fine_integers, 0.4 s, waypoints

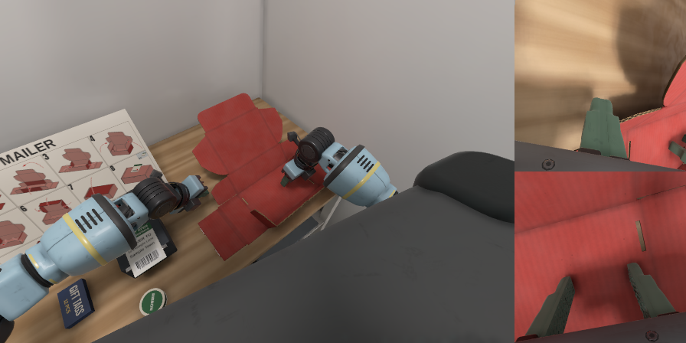R 494 -323 17, 26 7 -96, 23 -97 0, 59. L 548 -36 39, 39 -50 -77, 2 -83 55, 0. Base. Head -25 52. Camera 144 -31 614, 56 -26 -79, -42 -91 0
49443,-32336,1695,-30583,-3580,-4098,5946,54825,-3624,3899,25166,1780,4991,0,0,0,0,-4376,9060

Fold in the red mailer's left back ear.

49360,-32513,910,-30546,-3565,-4000,5992,53642,-6753,3547,23628,1637,4302,0,-4,4,1,-4363,9063
